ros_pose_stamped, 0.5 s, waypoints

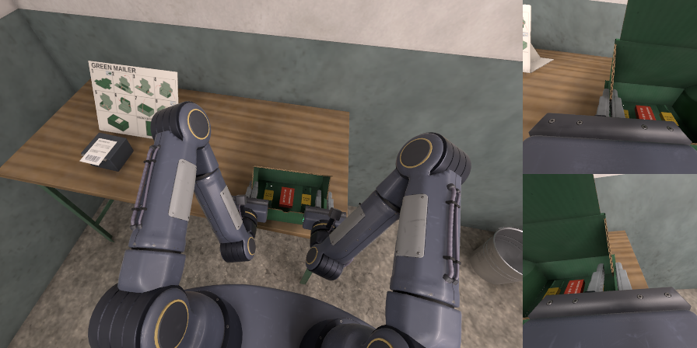R 474 -103 912, 97 -1 -23, -1 -100 -1, 20. L 473 113 911, 97 2 -23, 2 -100 1, 2. Base. Head 10 54. Camera 45 13 1581, 58 10 -81, 17 -98 0
right_pose: {position: {x: 0.4738, y: -0.1032, z: 0.9119}, orientation: {x: -0.784, y: 0.008, z: -0.621, w: 0.001}}
right_gripper: {position: 0.0203}
left_pose: {position: {x: 0.4728, y: 0.1131, z: 0.9113}, orientation: {x: -0.784, y: -0.010, z: -0.621, w: 0.004}}
left_gripper: {position: 0.0022}
base: {forward: 0.0000, left: 0.0000, turn_left: 0.000}
head: {pan: 0.175, tilt: 0.944}

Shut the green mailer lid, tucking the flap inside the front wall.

right_pose: {position: {x: 0.4429, y: -0.1072, z: 0.9409}, orientation: {x: -0.867, y: -0.024, z: -0.498, w: -0.004}}
right_gripper: {position: 0.0523}
left_pose: {position: {x: 0.4734, y: 0.1130, z: 0.9111}, orientation: {x: -0.783, y: -0.010, z: -0.622, w: 0.004}}
left_gripper: {position: 0.0000}
base: {forward: 0.0001, left: 0.0001, turn_left: 0.000}
